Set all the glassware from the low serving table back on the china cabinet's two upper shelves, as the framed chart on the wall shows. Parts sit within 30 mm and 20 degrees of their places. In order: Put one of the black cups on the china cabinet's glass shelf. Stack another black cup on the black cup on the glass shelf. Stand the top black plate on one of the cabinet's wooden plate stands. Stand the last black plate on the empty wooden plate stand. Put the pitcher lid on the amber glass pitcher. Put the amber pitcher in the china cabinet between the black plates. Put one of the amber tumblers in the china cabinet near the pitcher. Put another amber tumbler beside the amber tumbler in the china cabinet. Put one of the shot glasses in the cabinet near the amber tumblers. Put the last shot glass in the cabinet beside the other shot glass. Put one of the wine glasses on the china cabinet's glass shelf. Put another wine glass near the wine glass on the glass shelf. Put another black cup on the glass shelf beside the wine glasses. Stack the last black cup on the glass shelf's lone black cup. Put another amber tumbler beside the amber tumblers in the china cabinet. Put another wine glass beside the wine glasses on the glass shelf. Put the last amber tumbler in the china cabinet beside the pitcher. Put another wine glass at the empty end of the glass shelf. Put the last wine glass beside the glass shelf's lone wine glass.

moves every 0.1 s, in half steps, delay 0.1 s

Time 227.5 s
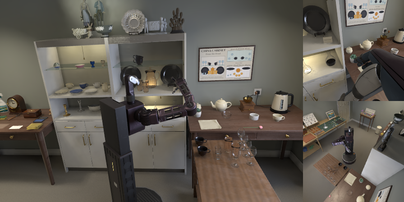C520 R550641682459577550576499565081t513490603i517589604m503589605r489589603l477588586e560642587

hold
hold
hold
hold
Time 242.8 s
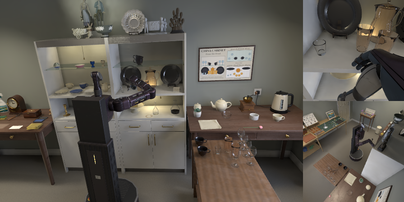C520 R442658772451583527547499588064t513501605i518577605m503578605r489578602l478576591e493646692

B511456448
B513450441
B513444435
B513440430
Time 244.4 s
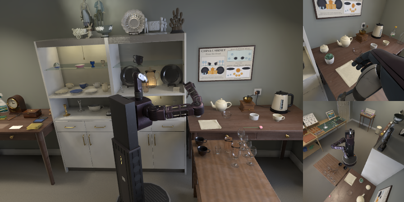C520 R581658689476582551590499543064t513501605i518577605m503578605r489578602l478576591e574645593

hold
hold
hold
R515516483500504500500i500501500r501501500
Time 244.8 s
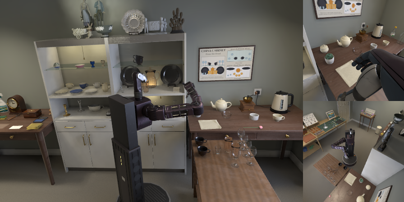C520 R581658690476583551590499543064t513501605i518577605m503578605r489578602l478576591e574645593

R527536470498508499500t500499500i500502500m500501500r501502500l499504499
R546560450498514499500
R562576434498518499500t500498500m500502500r500502500l499504498
R570590421497520501500i500501500l500502499
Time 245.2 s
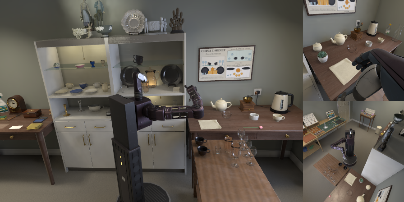C520 R588666682480583552593499537066t513500605i518579605m503578605r490579602l477579590e573649587

R570596416497520501500t500498500i500502500m500502500l500502499
R567598414498522499500r500501500l501500500
R563598412498522499500t500499500m500502500r500502500l500501500
R560598410498522499500t500499500e470518441
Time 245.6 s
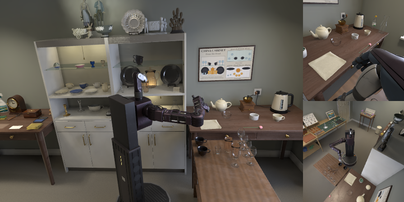C520 R603686665487584553597500523070t513498605i518581605m503580605r490581603l477581589e569657573

R558600409497522501500
R557600408496522500500
R557600408497522498500i500501500
R559600407498522499500
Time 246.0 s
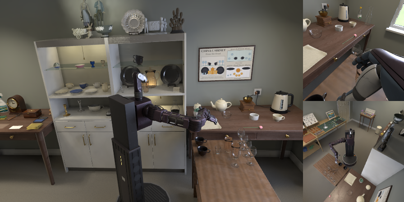C520 R615706647495585553600500509071t513497604i518581605m503581605r490582603l477582589e564661562

R560600410498522499500
R557606422497522501500
R550610439496520500500
R535612472498514499500
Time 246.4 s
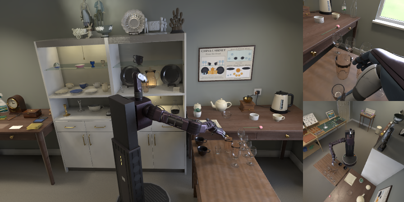C520 R627726630502585552600501494072t513497604i518582605m503581605r490582603l477582589e561666559

R521610503e517554550
R508590521
R503562523498502499500
R498534515
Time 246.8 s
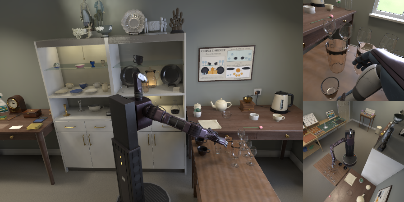C520 R631746629505585552599500490072t513497604i518582605m503581605r490582603l477582589e564675567

hold
hold
hold
hold
R499516513504500500500
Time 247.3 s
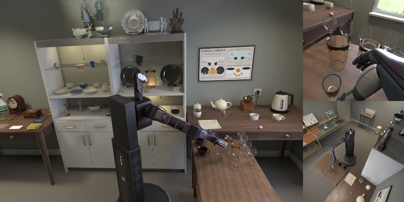C520 R631749631506586551599500489072t513497604i518582605m503581605r490582603l477582589e564678570

R500534528508500498500
R499550537510500499500
R500552539508500498500t500505500i500495500m500495500r500496500l500496502
R499548537505500499500
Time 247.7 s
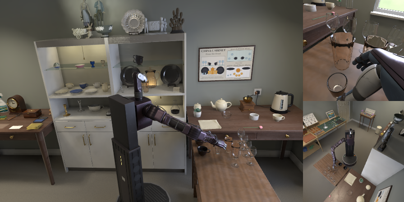C520 R632755635506583555599500489072t513497604i518582605m503581605r490582603l477582589e564684574

R501542531t500505500i500495500m500495500l500496502
R501534526t500504500i500495500m500495500r500496500l500496501
R501530522t500505500i500495500m500495500r500496500l500495501
R499516513i500495500m500495500r500496500l500493501
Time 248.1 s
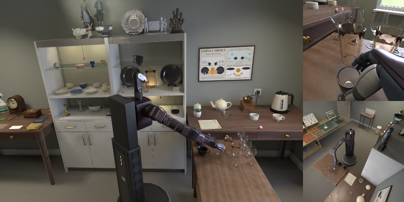C520 R632764641506582557599500490061t513503605i518576605m503576605r490578603l477577591e563692583

R499506506t500504500i500495500m500495500r500496500l500494500
Rt500504500i500495500m500495500r500496500l500495500
Rt500504500i500495500m500495500r500496500l500496500
Rt500504500i500495500m500495500r500495500l500495500
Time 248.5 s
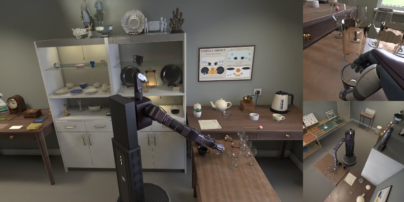C520 R632767643506582557599500489049t513508605i518569605m503569605r490572602l477569592e562694586

Rt500504500i500495500m500495500r500495500l500495500
Rt500504500i500495500m500495500r500495500l500495500
Rt500504500i500495500m500499500r500495500l500495500
Rt500499500i500495500r500495500l500495500
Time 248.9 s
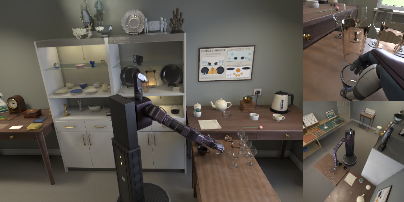C520 R632767643506582557599500489040t513511605i518564605m503565605r490567603l477563592e562694586

Rt500504500i500498500m500498500r500493500l500498500
Rt501511498i500496499m500496499
Rt501515498i500495499m500496499
Rr500497499
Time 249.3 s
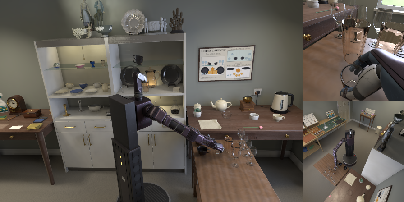C520 R632766643506582557599500489039t513512605i518562606m503564606r490560603l477559592e562694586

R497484501t500513498i499492499m500494499l500498500
R497458501
R500424500
R498394499t500515498e519428451
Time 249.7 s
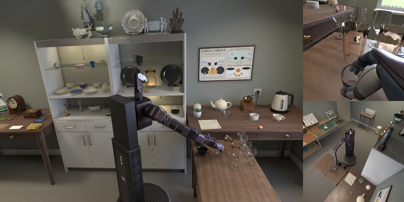C520 R632763643506582557599500489037t513513604i518561606m503563605r490559602l477558592e563692584

R498378499t500517497i500492498e518418450
R497372498t500519497i500491498m501494499e513422454
R491372507502498501500t500519496m501494498e505430459
R485370521502496501500e504436470
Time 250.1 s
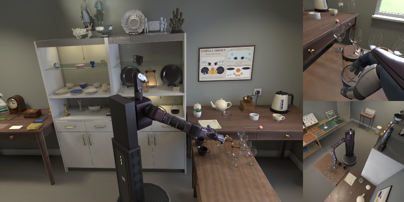C520 R633741643507582557599499489036t513513604i518561605m503563606r490559602l477558592e566678574

R472372544500492500500
R460378567500488500500
R453382584500486500500
R449384591500484500500
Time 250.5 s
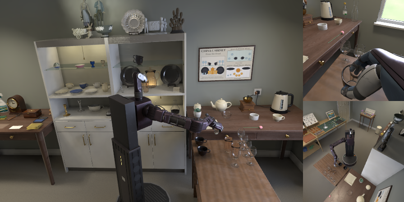C520 R628717650504582557600500493036t513514604i518561605m503563605r490560602l477558592e567667571

R449386591500484500500
R448388588500484500500e520460544
R449386586500486500500
R448386585500486500500
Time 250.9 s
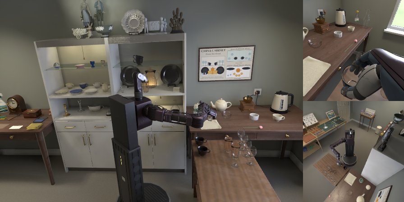C520 R618694668498582558600500503036t513514604i518561605m503563605r490560602l477558592e571661578

R449392583500486500500
R452398578500486500500
R458414563500488500500
R467434548500492500500
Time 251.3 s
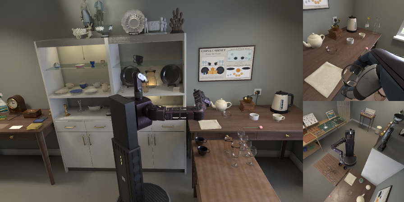C520 R608673684493582557599500513036t513514604i518561605m503563605r490560602l477558592e574653591

R478460529e501478526
R490480513500498500500e499484509
hold
hold
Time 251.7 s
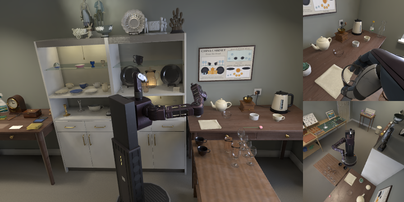C520 R604664691491582556599500516036t513514604i518561605m503563605r490560602l477558592e575648598

R496500500
hold
B498504501
B495510503
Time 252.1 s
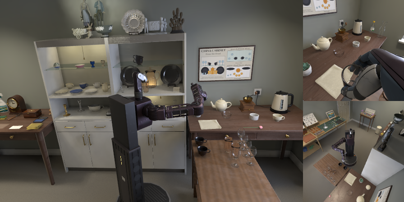C520 R604664691490582556599500517036t513514604i518561605m503563605r490560602l477558592e575648597

B492518505
B489526507
B485533510
Rt499518497 B482539512
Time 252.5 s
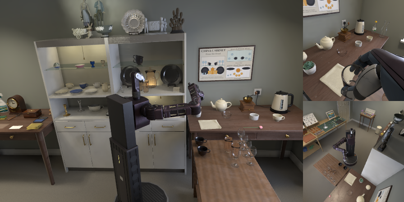C520 R597664696489582556598500518036t513514604i518561605m503563605r490560602l477558592e568647603

B479545513
B477551514
B475554516
B472559518
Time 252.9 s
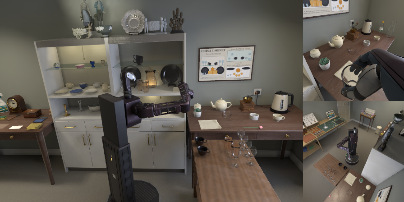C520 R575664711487582556598500522036t512513604i518561605m503563605r490560602l477558592e551648616

B471561518
B470564519
B470565519
B470566519
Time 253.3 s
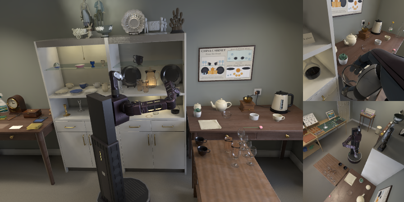C520 R545664730484582555596500527036t512513604i518561605m503563605r490560602l477558592e526648634

B470565519
B470564519
B471561518
B473558517
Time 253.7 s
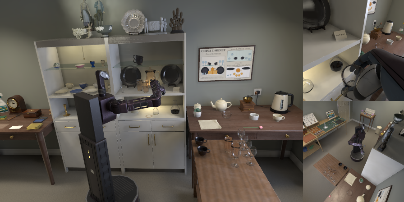C520 R511664749481582554595500533036t512513604i518561605m503563605r490560602l477558592e497648651

B475554516
B477550514
B480544513
Rt501519496 B482538511
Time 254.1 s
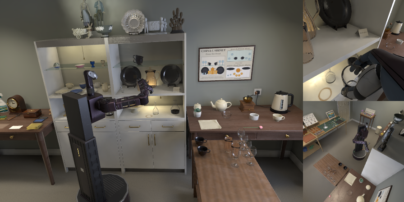C520 R482664762479582553593500537036t512513604i518561605m503563605r490560602l477558592e473648665

B485531509
B489525507
B493517505
B496509503
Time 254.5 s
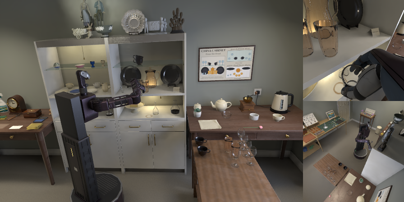C520 R464663770477582553592500540036t512514604i518561605m503563605r490560602l477558592e458648672

hold
hold
hold
hold
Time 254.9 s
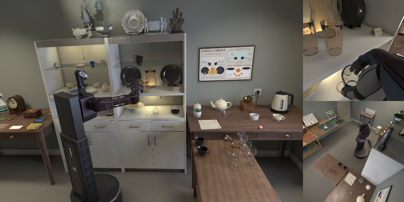C520 R462664771477582552592500540036t512514604i518561605m503563605r490560602l477558592e456648673

hold
hold
hold
R484498523
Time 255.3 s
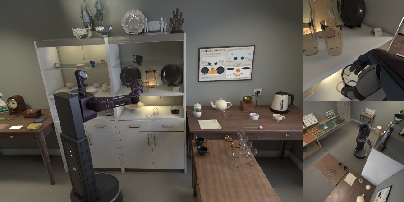C520 R461664771477582552592500540036t512514604i518561605m503563605r490560602l477558592e456648673

R468500551
R449502586
R440502606
R430500619e451488615
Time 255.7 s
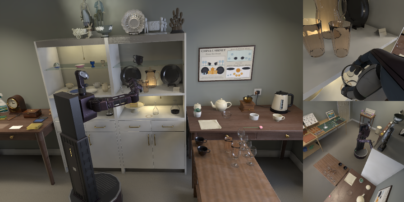C520 R457664780477582552592500540036t512514604i518561605m503563605r490560602l477558592e454647683

R428500622501500498500e437488619
R428500622e424488618
R429502621e410492614
R433500614e400492603
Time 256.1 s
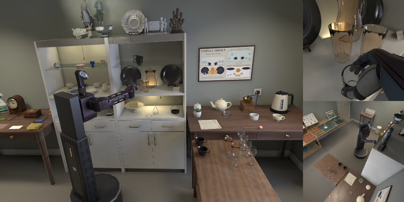C520 R443665804477582552591500541036t512514604i518561605m503563605r490560602l477558592e442645706

R440504597501500498500
R461514563
R480526530
R496520507
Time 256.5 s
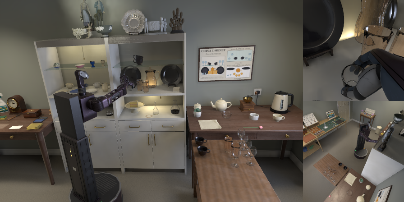C520 R432667824477583551591500541036t512514604i518561605m503563605r490560602l477558592e423645724

R500508500t502518497i499490498
hold
hold
Rt500514498i500493499m500495499r500498500
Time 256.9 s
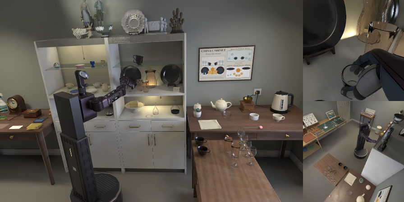C520 R432669825477582552591500541036t513514604i517561605m503563605r490560602l477558592e422646725

R498496499t500505500i500497500m500498500r500499500
Rt500499500i500501500m500501500r500501500l500501500
Rt500497500i500503500m500503500r500504500l500504500
Rt500496500i500505500m500505500r500505500l500506500
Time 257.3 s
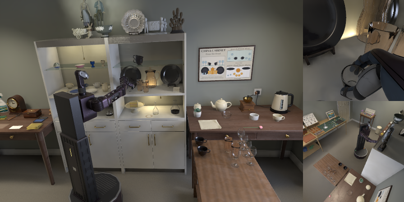C520 R432669825477582552591500541038t513512605i518562606m503564606r489560602l477558592e422646725

R498496496t500487499i500517499m500514499r500516500l499520499
R505482480t500489500i500514500m500512500r500515500l500518498
R514466460t500493500m500508500
R528452437i500502500
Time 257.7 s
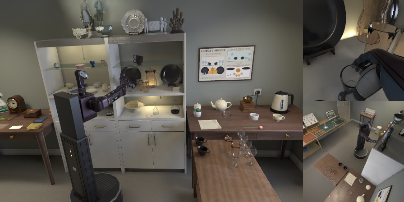C520 R432668824477582552591499541061t513502604i518576605m503575605r489573603l476575592e423646724

R534448423
R545460404t500501500e579480414
R555476386
R565488374e583498379
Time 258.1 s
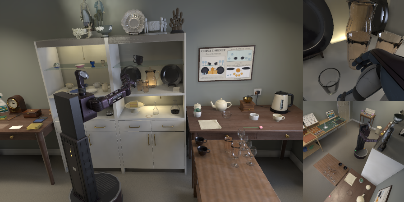C520 R439659809478582553591499540065t513500605i518578605m503578605r489578602l477579590e437642711

R569496371e571494372
R564500380e555496379
R554500393e540504393
R542500418e526510416
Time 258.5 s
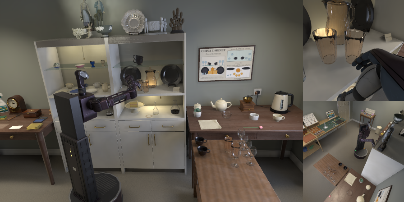C520 R453658785478582553591499540064t513501605i518578605m503578605r489578602l477579590e451641687

R530500441e516506437
R514500469
hold
R498500499
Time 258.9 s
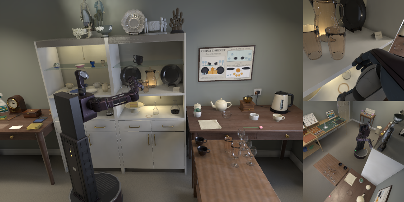C520 R460658772477582552591499541064t513501605i518578605m503578605r489578602l477579590e455642674

hold
hold
hold
hold
R497498498
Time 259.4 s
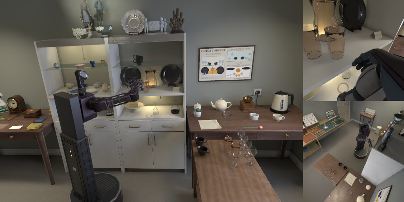C520 R460658772477582552591500541064t513501605i518578605m503578605r489578602l477579590e455642674

hold
hold
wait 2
B501497499
B502493498
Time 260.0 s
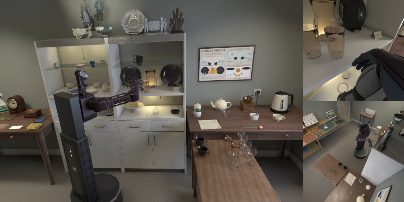C520 R460658771477582552591500541064t513501605i518578605m503578605r489578602l477579590e455642674

B504487497
B506482495
B508476494
B509471493
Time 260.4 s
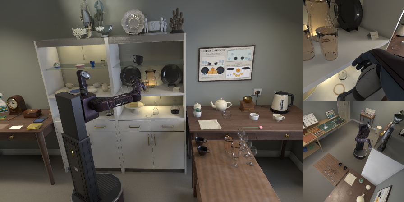C520 R467658768478582552592500540064t513501605i518578605m503578605r489578602l477579590e460642671

B510466491
B511462490
B513457489
B514453488
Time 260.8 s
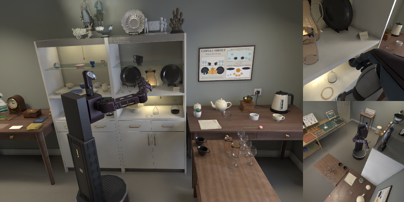C520 R484658758479582553593500537064t513501605i518578605m503578605r489578602l477579590e473642662

B515449487
B516446486
B517443485
B518440484
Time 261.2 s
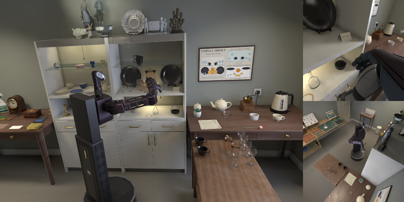C520 R509658744481582554594500533064t513501605i518578605m503578605r489578602l477579590e494642649

B519438484
B519436484
B519435483
B520432482
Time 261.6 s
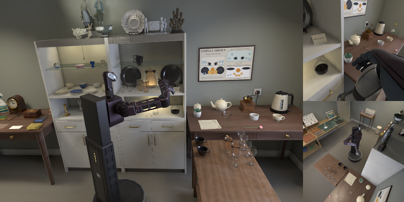C520 R538658725484582554596500529064t513501605i518578605m503578605r489578602l477579590e518642631

B520432482
B520433483
B520433483
B519434483
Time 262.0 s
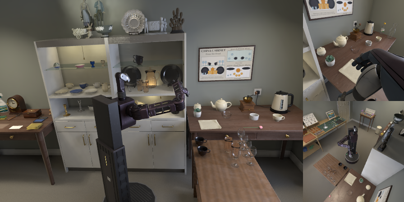C520 R568658703487582555597500524064t513501605i518578605m503578605r489578602l477579590e543642610

B519435483
B519436483
B518439484
B518441485
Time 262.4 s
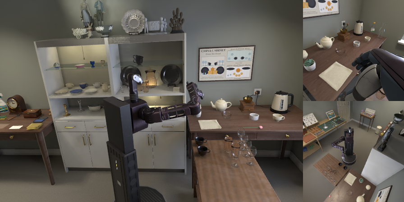C520 R596658680489582556598500519064t513501605i518578605m503578605r489578602l477579590e567642589

B517444486
B516447486
B514451487
B514455488
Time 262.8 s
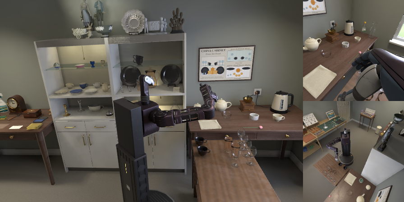C520 R619658660492582556599500515064t513501605i518578605m503578605r489578602l477579590e586642570

B513459490
B511464491
B509469492
B508474493
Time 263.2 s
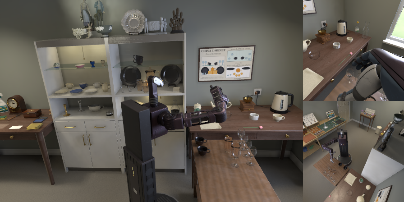C520 R635658645493582557599500512064t513501605i518578605m503578605r489578602l477579590e600642555

B507478494
B505484496
B503490497
B501495499
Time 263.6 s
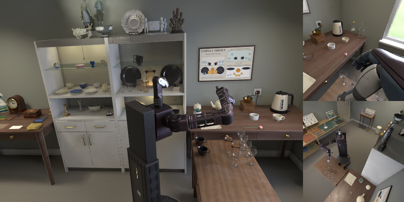C520 R643658637494582557599500510064t513501605i518578605m503578605r489578602l477579590e607642547

hold
hold
hold
hold
